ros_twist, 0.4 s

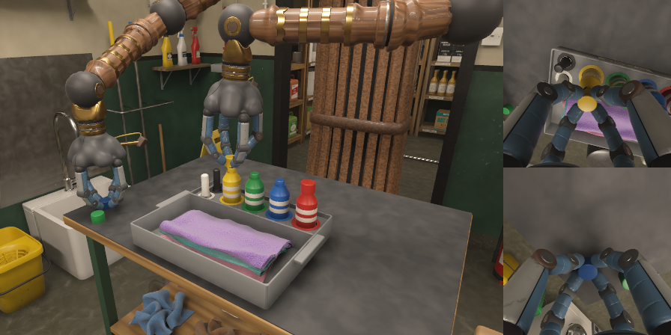R 783 -362 20, 0 0 -100, 97 23 0, 22, tips 0 -19 179, 21 1 178, 0 22 178, -21 0 178. L 634 -63 155, 0 -9 -100, -85 53 -5, 22, tips 0 21 178, 20 0 179, 0 -21 178, -22 0 178. Base. Camera 1231 398 428, -77 -52 -37, -56 83 0

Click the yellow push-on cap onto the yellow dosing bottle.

right_twist: {linear: {x: 0.000, y: 0.000, z: 0.000}, angular: {x: 0.00, y: 0.00, z: 0.00}}
right_gripper: {position: 0.007}
right_thumb: {thumb_x: 0.000, thumb_y: 0.000, thumb_z: 0.000}
right_index: {index_x: 0.000, index_y: 0.000, index_z: 0.000}
right_middle: {middle_x: 0.000, middle_y: 0.000, middle_z: 0.000}
right_ring: {ring_x: 0.000, ring_y: 0.000, ring_z: 0.000}
left_twist: {linear: {x: 0.000, y: 0.000, z: -0.007}, angular: {x: 0.00, y: 0.00, z: 0.00}}
left_gripper: {position: 0.007}
left_thumb: {thumb_x: 0.000, thumb_y: 0.000, thumb_z: 0.000}
left_index: {index_x: 0.000, index_y: 0.000, index_z: 0.000}
left_middle: {middle_x: 0.000, middle_y: 0.000, middle_z: 0.000}
left_ring: {ring_x: 0.000, ring_y: 0.000, ring_z: 0.000}
cmd_vel: {linear: {x: 0.000, y: 0.000}, angular: {z: 0.000}}
